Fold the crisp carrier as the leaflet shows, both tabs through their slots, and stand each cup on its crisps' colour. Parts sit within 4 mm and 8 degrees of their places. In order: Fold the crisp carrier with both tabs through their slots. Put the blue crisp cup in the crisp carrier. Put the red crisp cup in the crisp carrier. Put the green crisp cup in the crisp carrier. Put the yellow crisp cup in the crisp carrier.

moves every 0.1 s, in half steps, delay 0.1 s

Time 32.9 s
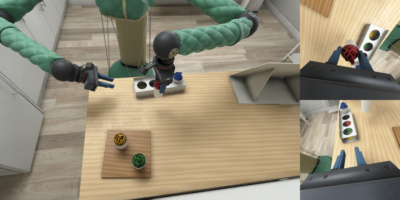C558 R461656370580557518522500403030e318623438 L517641362500600499471501596052e618608434

L538498598
L533510588
L528518576
L520518557
L514512536
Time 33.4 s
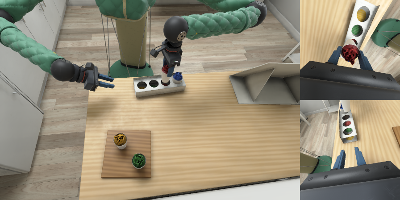C558 R461656370580557518522500403030e318623439 L526644382500600500471500596052e631606451

L507506519
hold
hold
hold
L499516504
L499538504
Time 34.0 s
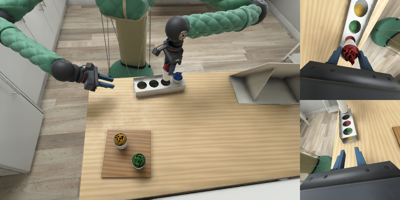C558 R461657370580557518522500403030e318623438 L527645384500600500471500596052e632606453

L497552503
L497554503
L497552503
L499546504e497512497
L499534502
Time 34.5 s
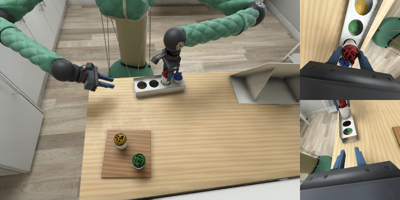C558 R461657370580557518522500403030e318623438 L527659385500600501471499596052e632609454

L499526502
L499512502
hold
hold
hold
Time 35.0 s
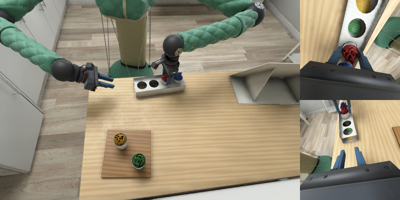C558 R461657370580557518522500403030e318623438 L527664385500600500471500596052e632610454

L497496503500500500513
hold
hold
L499498502
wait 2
L499484502
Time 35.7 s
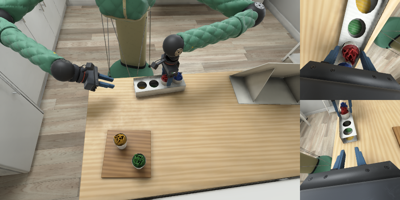C558 R461657370580557518522500403030e318623438 L527664385500600500471500596065e632610454

L499462502
L497436497
L494414487
L484420464
L474446429
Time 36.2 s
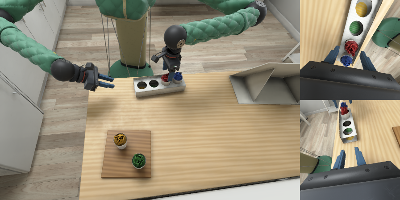C558 R461656370580557518522500403030e318623439 L526649381500600500471500596065e630607450

L466478403e442514419
L463492392
L463496392498500499503
L465496394498500499500
L465494394
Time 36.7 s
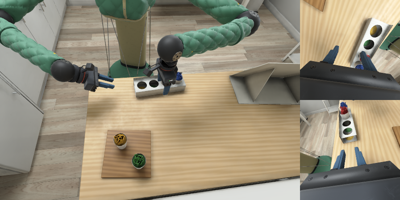C558 R461657370580557518522500403030e318623438 L517647354500600501471499596068e615611431

L465494394
L464496390e417506425
L463496392
L463494392498500499503
L465496392
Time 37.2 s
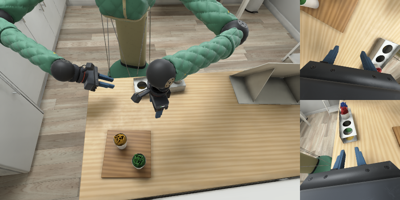C558 R461657370580557518522500403030e318623438 L508646325500600501471499596070e596612414

L465496392
L465496392e398488438
L465496394
L465496394
L468508404
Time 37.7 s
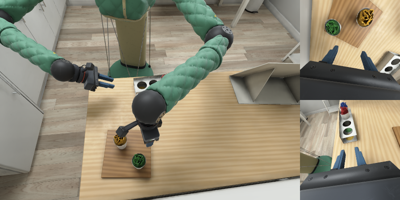C558 R461657370580557518522500403030e317623438 L499646297499600502471498596071e572608399

L474522424
L485528449
L491524468
L495514484
hold
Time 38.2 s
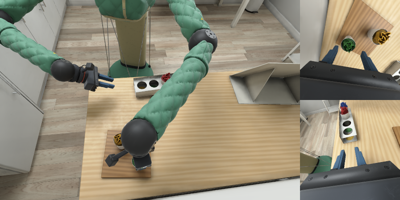C558 R461657370580557518522500403030e318622438 L495652283500600501471499596071e558609394

L497498501
hold
hold
L500516500498500499500
L501536496
L501548498
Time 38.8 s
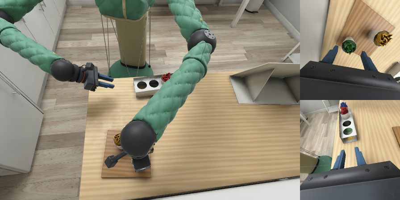C558 R461656370580557518522500403030e317622438 L495655283500600500471500596071e557610394

L500542500500500500494
L499526502e471510493
L499512504
hold
hold
